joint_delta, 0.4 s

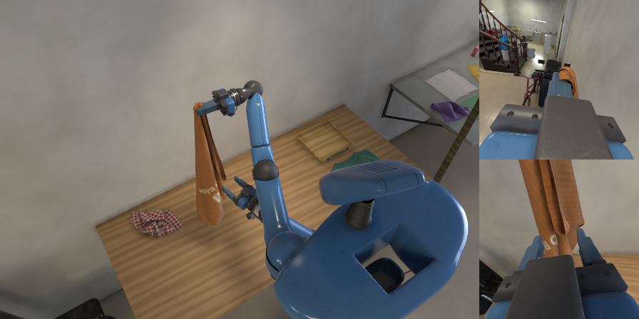R joints -48 17 112 -49 -51 36, 574 138 1333, 98 21 0, 21 -98 0, 63. L joints -23 90 41 -103 -104 47, 671 189 1720, 8 100 0, 100 -8 0, 2. Torso joints 837. Base. Camera -347 618 2741, 56 -32 -77, -53 -85 -3

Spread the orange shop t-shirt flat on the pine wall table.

R503502495502504500500 L500500499499500501498 B500500500
